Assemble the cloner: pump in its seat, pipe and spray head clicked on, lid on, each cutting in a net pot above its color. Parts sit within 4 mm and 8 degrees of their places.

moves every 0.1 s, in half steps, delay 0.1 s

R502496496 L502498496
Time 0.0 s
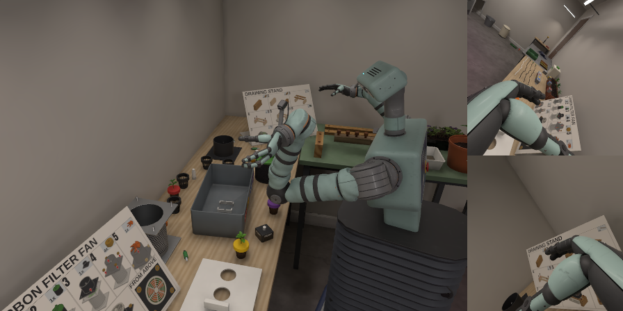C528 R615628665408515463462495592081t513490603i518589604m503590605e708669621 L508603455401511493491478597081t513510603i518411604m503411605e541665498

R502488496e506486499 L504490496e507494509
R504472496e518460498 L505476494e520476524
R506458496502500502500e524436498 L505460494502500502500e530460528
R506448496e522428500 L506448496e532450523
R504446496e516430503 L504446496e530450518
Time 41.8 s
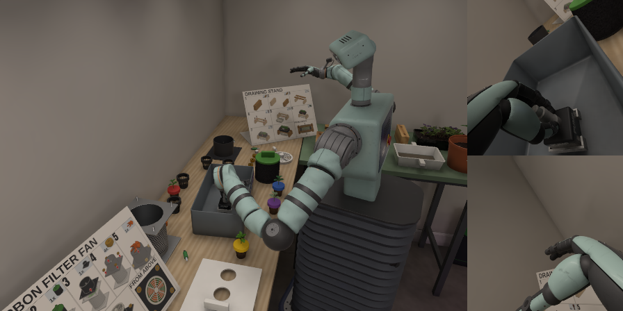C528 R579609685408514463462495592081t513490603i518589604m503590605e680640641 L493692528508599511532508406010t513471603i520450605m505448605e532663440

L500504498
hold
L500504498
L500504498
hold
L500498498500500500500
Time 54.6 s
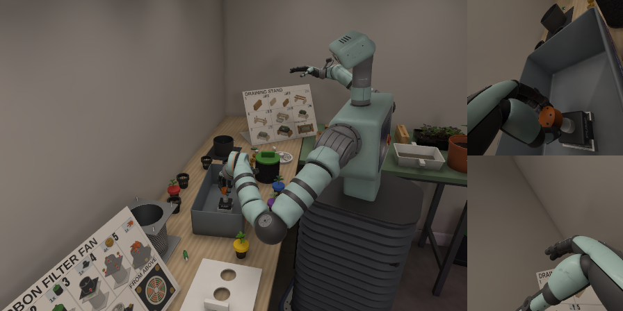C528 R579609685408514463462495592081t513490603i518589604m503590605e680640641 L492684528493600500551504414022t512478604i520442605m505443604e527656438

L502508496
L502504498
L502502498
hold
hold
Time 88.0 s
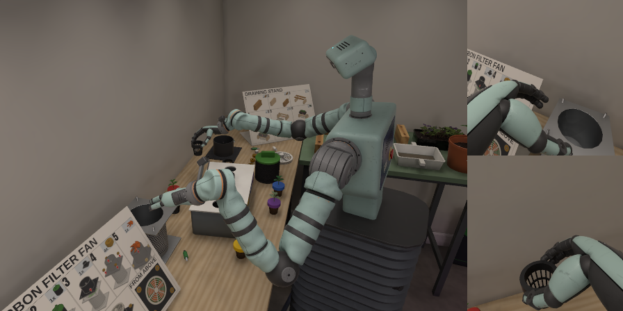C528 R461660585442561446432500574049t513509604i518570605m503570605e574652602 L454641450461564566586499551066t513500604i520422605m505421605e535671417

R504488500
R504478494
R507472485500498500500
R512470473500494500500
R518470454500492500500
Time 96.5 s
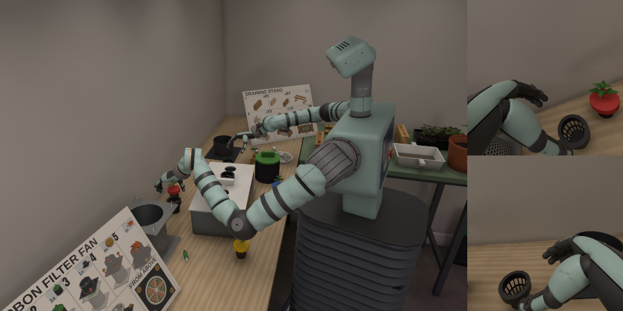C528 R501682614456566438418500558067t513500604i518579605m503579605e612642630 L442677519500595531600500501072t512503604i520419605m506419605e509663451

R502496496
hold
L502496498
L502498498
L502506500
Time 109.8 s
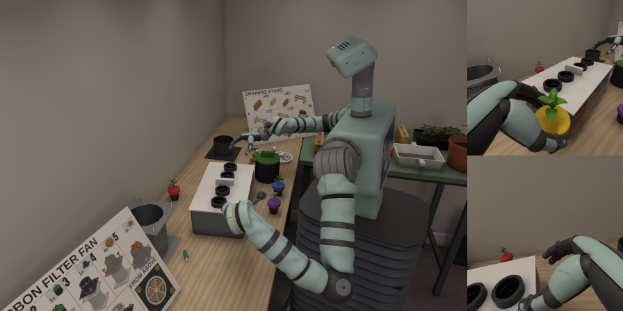C528 R507664577449554433419498559067t513500605i518579605m503579605e614654624 L506661464540573556582500442046t513490604i520432605m506431605e564670401

R544496569483526515500 L479460566
R542496571485528515500 L474478582e420500528
R544496571487528513500 L471490593e417510547
R546494573491528511500 L470496599e420512556
R546492575494530506500 L470498601t502488499e423510564
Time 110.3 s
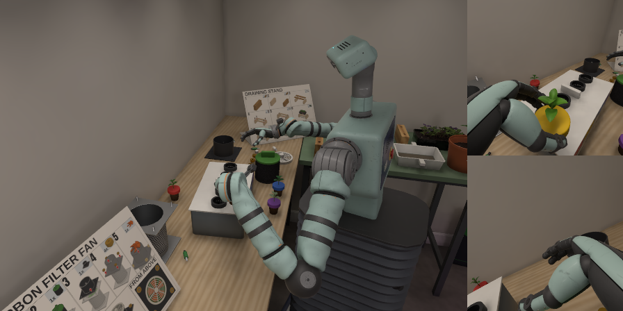C528 R518663597427536442437499578067t513500605i518579605m503579605e635662620 L500652483540572556582500442046t513490604i520432605m506431605e543666405

R546492575500532500500 L471500597e431510570
R546492575504532494500 L473506590e444514573
R544490573505530490500 L476514578e461516567
R542490569507528483500 L483518560500500502500e478516556
R539488567506528479500 L489516539
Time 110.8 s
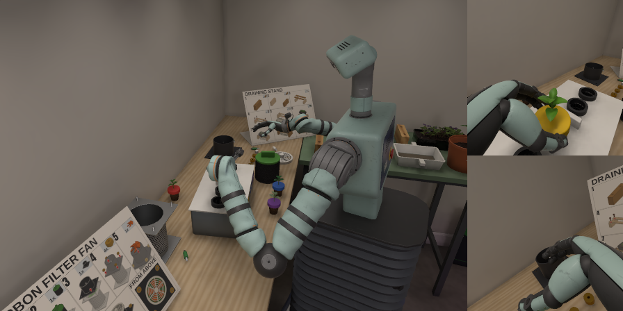C528 R530661619414537465462499592067t513500605i518579605m503579605e648663616 L492654509540572556582499442046t514490605i520432605m506432605e526669422

R537488565506528479500 L496514520
R537490565504528478500 L498510506
R537490563502528478500e502466522 L500504500
R532490556502524480500
R528492548503520482500
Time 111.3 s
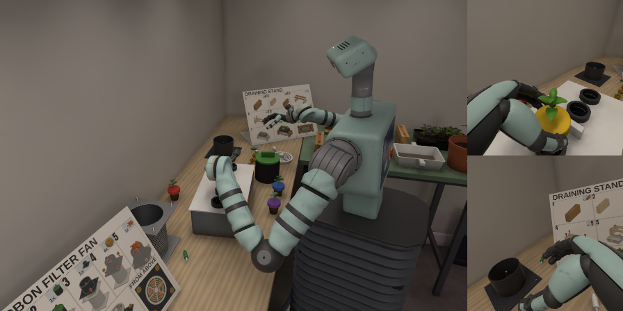C528 R540659638417555489487500599067t513500605i518579605m503579605e652654620 L490658515540572556582500442046t514490605i520432605m506432605e525671428

R521492534501514488500
R512494521501510492500
R507496511
R504496502500502498500
hold
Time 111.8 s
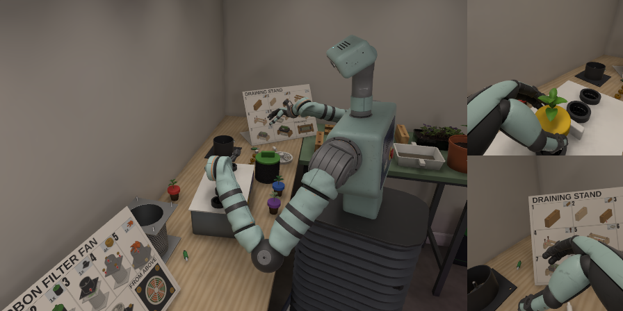C528 R545659647423564499499500600067t513500605i518579605m503579605e651650623 L490658515540572556582500442046t514490605i520432605m506432605e525671428

hold
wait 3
R500498498 L502498496
hold
hold
hold
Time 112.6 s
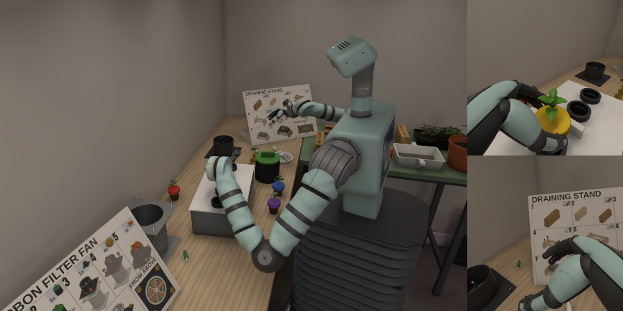C528 R545659647423564499499500600067t513500605i518579605m503579605e651650623 L490658514540572556582500442046t514490605i520432605m506432605e526671428

R502496498 L502504498
L502512498
L500524498t500488499i499505500
L500532498
L502536498
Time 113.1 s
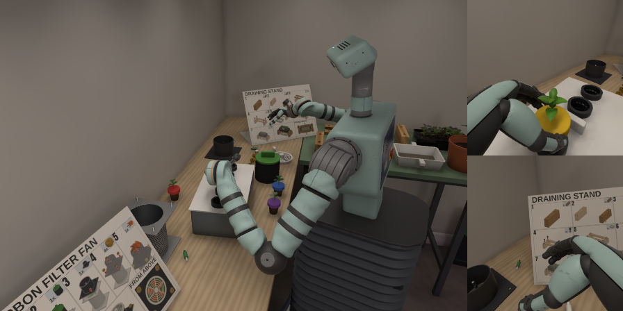C528 R545659647423564499499500600067t513500605i518579605m503579605e651650623 L490663514540572556582500442046t514490605i520432606m506432605e528673428

L502536500498500500500e525520510
L502528498e519516511
L502516498500500500500
hold
hold
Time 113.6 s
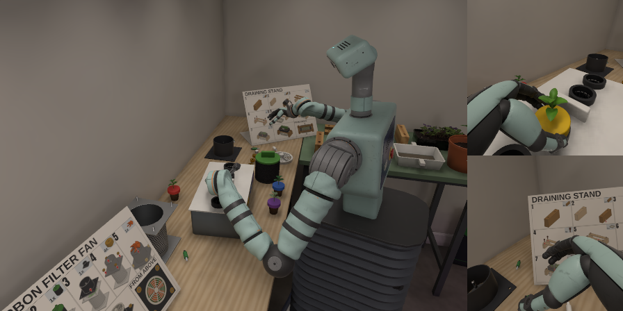C528 R545659647423564499499500600067t513500605i518579605m503579605e651650623 L490670514540573556582500442046t513490605i520432606m506432605e534677429

hold
Lt500494500i500503500m500503500
Lt500501500i500501500m500501500
Li500499500m500499500
Lt500501500i500498500m500498500
Lt500501500i500497500m500497500
Lt500502500i500497500m500497500
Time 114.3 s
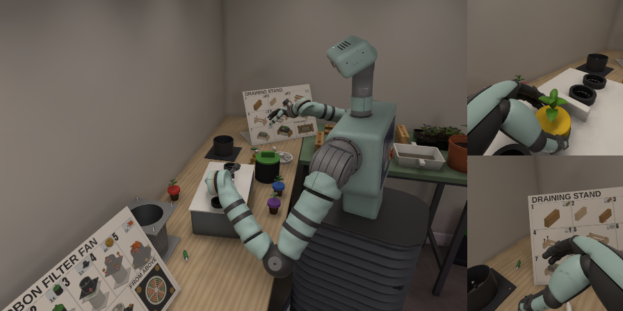C528 R545659647423564499499500600067t513500605i518579605m503579605e651650623 L490670514540573556582500442049t513492605i520431606m506430606e534678429

Lt500507500i500493500m500493500
Lt500506500
Lm499496500
hold
L500494496
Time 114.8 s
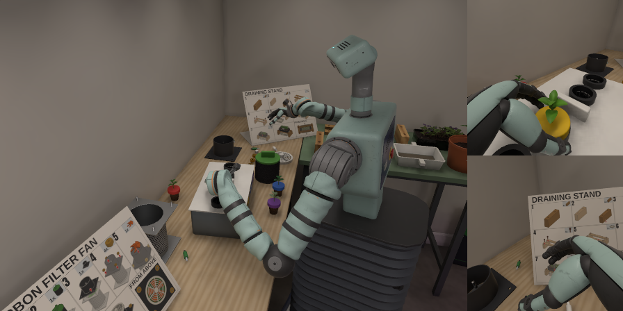C528 R545659647423564499499500600067t513500605i518579605m503579605e651650623 L490670514540573556582500442062t513498605i520424606m506423606e534678429

L495488492
L493474487
L488458481
L486440479496496502500
L488424479494494504500e450454480
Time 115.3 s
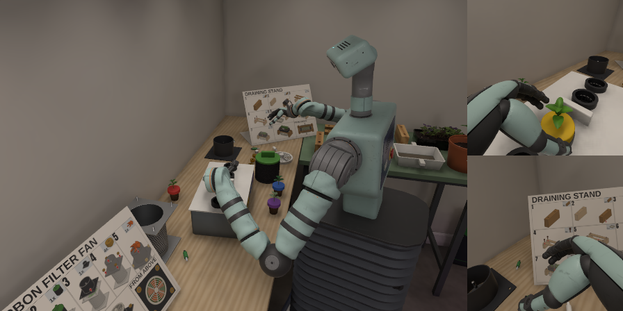C528 R545659647423564499499500600067t513500605i518579605m503579605e651650623 L488665512540573556582500442063t513499605i520423606m505423606e530674427

L485416489494492504500e445446488
L478420502492490505500e438438499
L467434517491490507500e437442515
L454454530489490507500e440452533
L439472539489488507500e448460548
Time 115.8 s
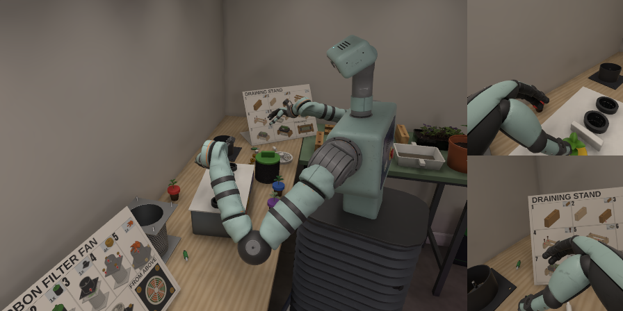C528 R545659647423564499499500600067t513500605i518579605m503579605e651650623 L481646511532579553586500449063t513499605i520423606m505423606e514659425

L425486546491488507500e455472562
L422500548491488507500e463482569
L424514548489488507500e471488570
R502496498 L429528546489488507500e483496566
L437544541489488507500
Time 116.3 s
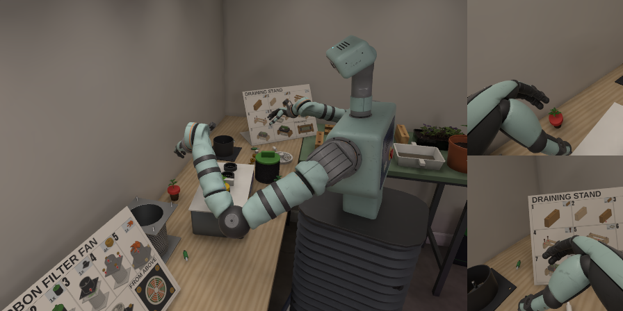C528 R545659647423564499499500600067t513500605i518579605m503579605e651650623 L461644523522586547591499458063t513499605i520423606m505423606e502651441

L445560536489488507500
L450574532489488507500
L452582530489488507500
L456582530489488507500
L464576527490490505500
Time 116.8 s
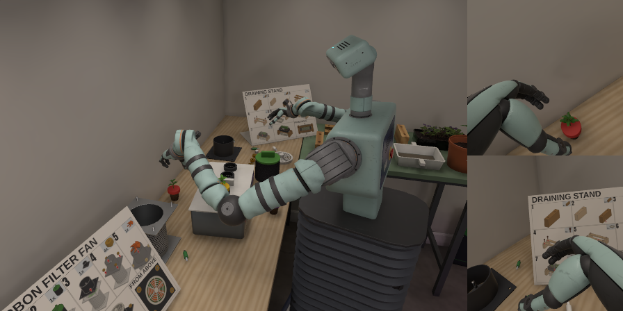C528 R545659647423564499499500600067t513500605i518579605m503579605e651650623 L444661533514591539595499469063t513499605i520423606m505423606e502652455

L472562522492494505500
L481546516494496504500
L493532509496496502500
L498516504
hold
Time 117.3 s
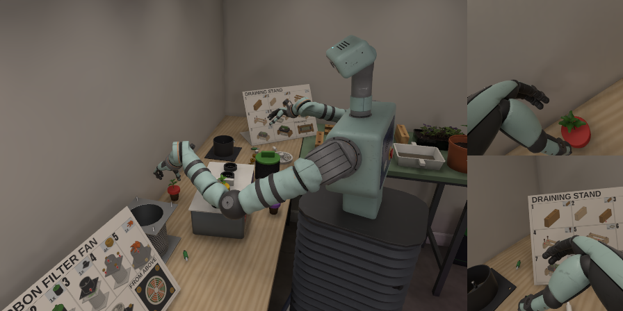C528 R545659647423564499499500600067t513500605i518579605m503579605e651650623 L437677539509594533597500475063t513499605i520423606m505423606e503654463

hold
L502500498
hold
L502502500t500503500i500497500m500497500
L502508502
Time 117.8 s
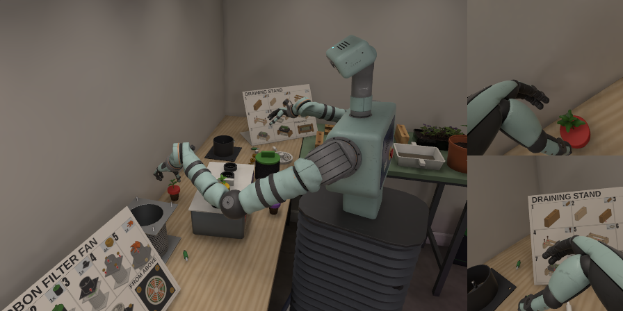C528 R545659647423564499499500600067t513500605i518579605m503579605e651650623 L437678539509594533597500475063t513499605i520423606m505423606e503654464

L504520506
L507536509
L507544513
L505548516
L505540514
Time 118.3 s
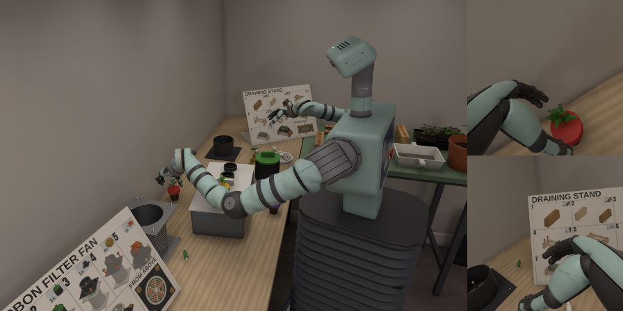C528 R545659647423564499499500600067t513500605i518579605m503579605e651650623 L438686542509594533597500475069t513502605i520421606m505420606e505656466

L505526508
L504514502
hold
L502498498
hold
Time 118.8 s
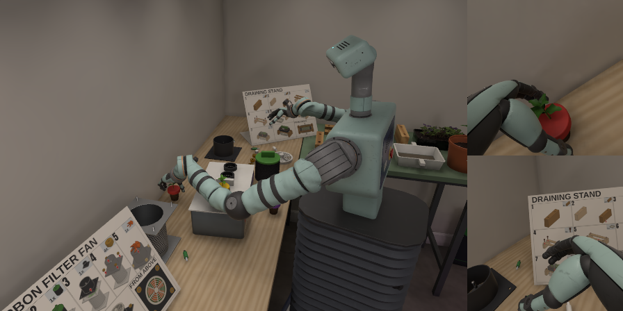C528 R545659647423564499499500600067t513500605i518579605m503579605e651650623 L438693544509594533597500475069t513502605i520421606m505420606e506658468

hold
Lt500495500i500503500m500505500
Lt500489500i500509500m500510500
Lt500489500i500510500m500511500
Lt500489500i500509500m500511500
Lt500496500i500508500m500505500
Lt499502500i500504500m500501500
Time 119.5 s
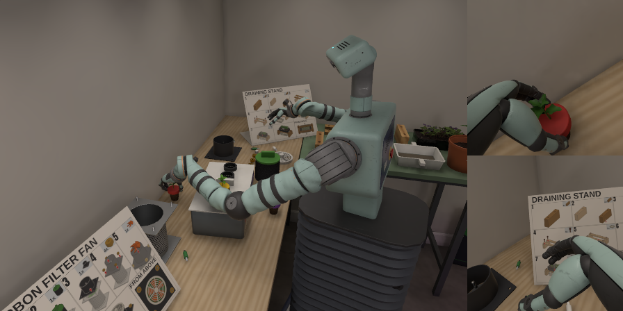C528 R545659647423564499499500600067t513500605i518579605m503579605e651650623 L438693544509594533597500475048t513491605i520430606m505431606e506658468

Lt499500499i500500499m500502499
Lt500494500i499500500m500504499
Lt501489499i499502499m500505498
Lt501488500i499505500m500505499
L502490498t501488499i500506499m500507499
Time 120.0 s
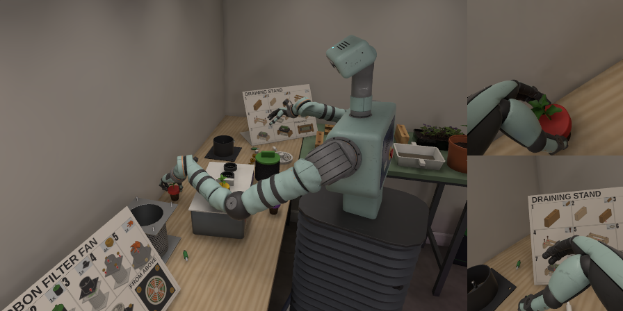C528 R545659647423564499499500600067t513500605i518579605m503579605e651650623 L438693544509594533597500475046t513491605i520432606m505433605e506658468

L502480498
L504460498502498500500i500506499
L510438497502494500500
L514418497500490500500
L516402497500488500500
